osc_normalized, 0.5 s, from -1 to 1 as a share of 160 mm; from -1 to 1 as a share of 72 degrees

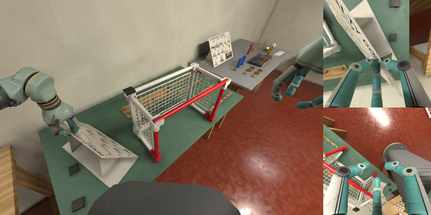R 404 -329 484, 0 0 -100, -85 52 0, 41, tips 0 -29 147, 25 15 147, -25 14 146. L 422 396 255, 1 0 -100, -87 50 -1, 3, tips 0 15 147, 5 -4 146, -5 -4 147. Base. Head 3 44. Camera 107 4 715, 72 4 -70, 5 -100 0

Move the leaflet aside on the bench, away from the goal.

[0.002, 0.002, 0.000, 0.000, 0.000, 0.000, 0.42, 0.000, 0.000, 0.000, 0.000, 0.000, 0.000, 0.000, 0.000, 0.000, 0.274, -0.151, 0.148, 0.001, 0.005, 0.000, 0.86, 0.000, 0.000, 0.000, 0.000, 0.000, 0.000, 0.000, 0.000, 0.000, 0.000, 0.000, 0.000, 0.000, 0.000]
